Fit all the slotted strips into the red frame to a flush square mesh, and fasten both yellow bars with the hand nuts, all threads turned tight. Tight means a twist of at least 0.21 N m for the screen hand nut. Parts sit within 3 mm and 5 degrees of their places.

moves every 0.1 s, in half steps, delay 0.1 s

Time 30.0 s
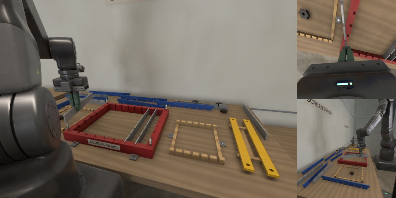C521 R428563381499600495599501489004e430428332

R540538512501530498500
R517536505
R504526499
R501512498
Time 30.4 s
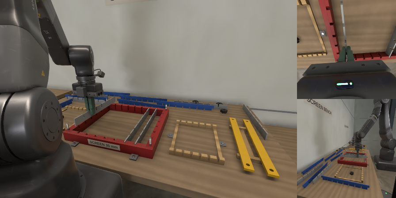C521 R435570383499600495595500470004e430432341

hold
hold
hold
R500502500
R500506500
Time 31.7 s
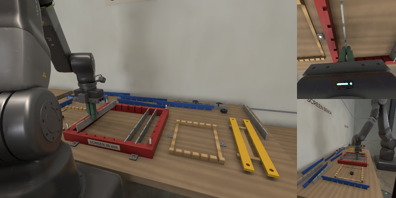C521 R435576384499600498595500470004e429434346

R500520500
R501528498
R501524498
R501516498
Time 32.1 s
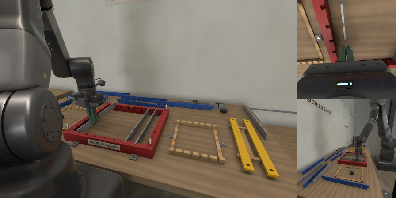C521 R435581384500600500595500470004e427437351

R501510498
R502506499
hold
hold
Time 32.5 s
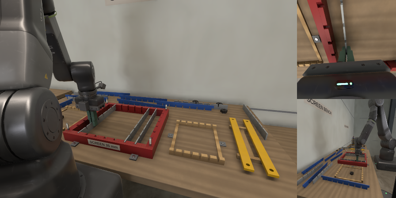C521 R435583384500600500595500470004e427438352

R500502500500500500516
hold
hold
hold
R501500498
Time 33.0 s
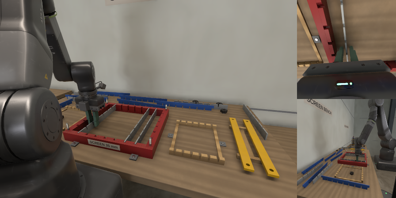C521 R435583384500600499595500470020e426438353

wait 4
R501498496
hold
hold
hold
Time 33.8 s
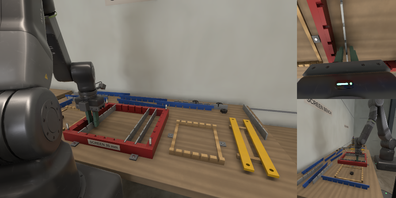C521 R435583384500600500595500470020e427438353

R501486498
R500470500
R499448504502496501500
R495434511500492500500
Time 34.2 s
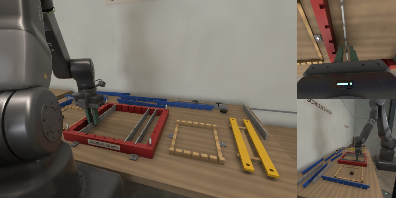C521 R435577384500600500596500471020e428434346

R484436533500478500500
R474450559500464500500
R464470587500448500500
R453488607500436500500
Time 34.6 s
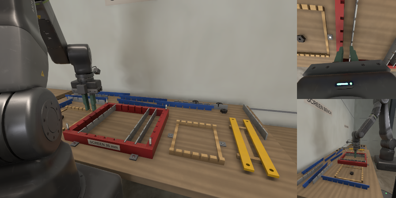C521 R430566396500600500600500496020e428433342

R448498618500430500500
R448500620500428500500
R448500620502426501500
R448498620502426501500
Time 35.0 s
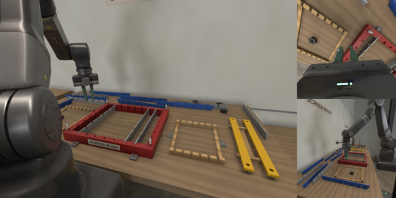C521 R419566422500600499588500547020e422442357

R448498618502428501500
R449500616502428501500
R453506609502432501500
R459516596502440501500
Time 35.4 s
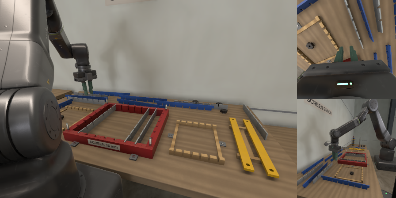C521 R408567448500600499552500585020e416455372

R471528571502456501500
R481538544502472501500
R492536521502486501500
R498528506
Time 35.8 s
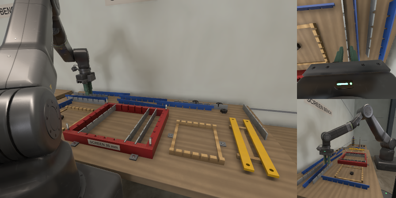C521 R403574459500600499530500595020e412466381

R501512498
hold
hold
hold
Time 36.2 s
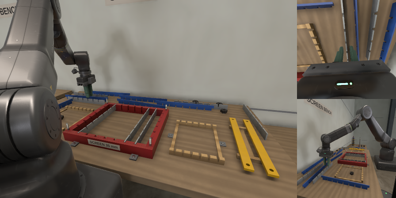C521 R403576459500600500530500595020e412467382

R505508497
R506518495
R506528495
R503530497
R501526496
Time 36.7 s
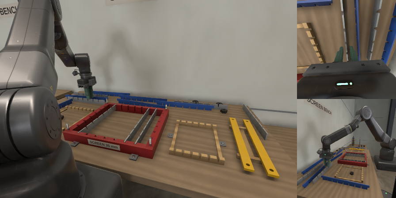C521 R403581459500600500531500595020e411469383

R501520498
hold
hold
hold
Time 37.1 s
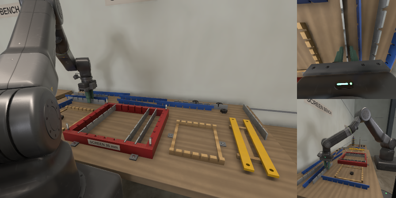C521 R403585459500600500531500595020e411471384

R501498496500500500480
hold
hold
hold
hold
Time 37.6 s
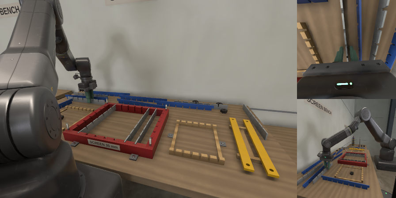C521 R403585459500600500531500595010e411471384

hold
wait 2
R502484499
R502466499
R501438498
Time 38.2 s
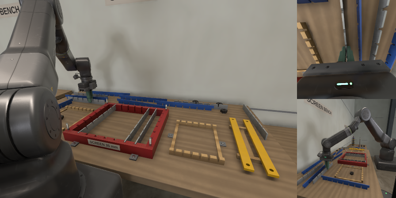C521 R404583459501600500530500595004e411469383

R504418495499498502500
R514414481499486502500
R529424465500474500500
R551448442501454498500
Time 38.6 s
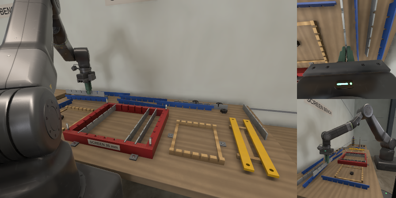C521 R405568456500600500524500597004e415459376

R570470421501438498500
R582486406500426500500
R589492399501420498500
R589498397501418498500
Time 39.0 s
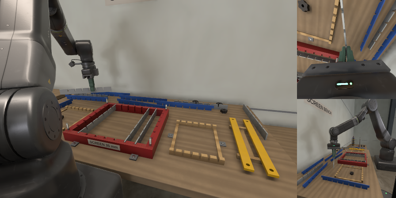C521 R420562439501600500476500597004e424445363

R589498397501418498500
R589496399501418498500
R586498400501420498500
R577506410501430498500
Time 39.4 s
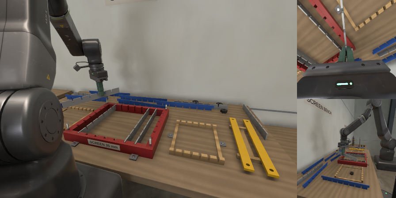C521 R439562418502600503424500565004e433436350

R564516425500442500500
R542528450500460500500
R523536471500478500500
R510534488500490500500
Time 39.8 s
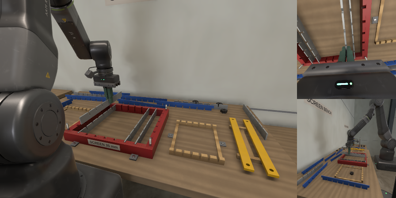C521 R451567404501600504405500533004e437435348

R503524497
hold
R499500498
hold
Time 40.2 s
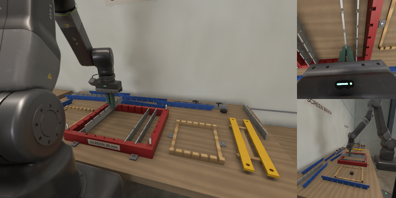C521 R452571403501600505405500530004e437436351

hold
R501502498498500499500
R501506498
R501510498
R499512496
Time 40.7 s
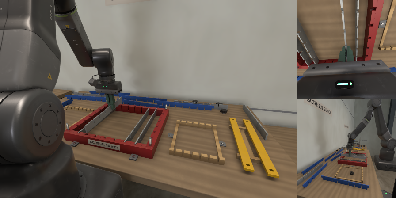C521 R452573403501600504405500530004e437437352

R498508491
R497502489
R498502491498500501500
R500506494493500502500
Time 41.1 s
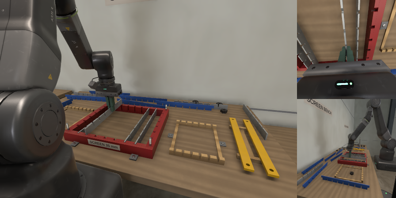C521 R451575402501600504405500530004e437437353

R500510494493500502500
R499512496493500502500
R501520496
R501528498
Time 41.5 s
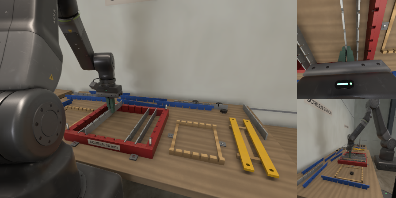C521 R451577402500600500405500530004e437440357

R501526498
R501518498
R501510498
R501506498
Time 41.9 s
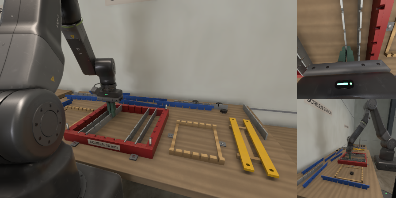C521 R452582402500600500405500530004e437442361

hold
hold
R501502496500500500516
hold
hold
